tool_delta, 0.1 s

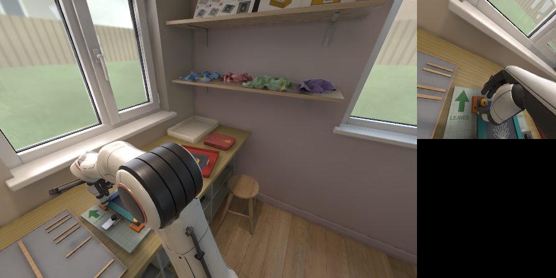R -471 587 504, 2 100 0, -60 1 80, 37, tips 22 37 177, 34 96 178, 9 96 178, -14 57 94, -30 55 85. Base. Camera 1452, 0 49 87, 100 0 0

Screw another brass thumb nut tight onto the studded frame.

R499501499499501481499t500500500i500500500m500500500r500500500l500500500 B500500500
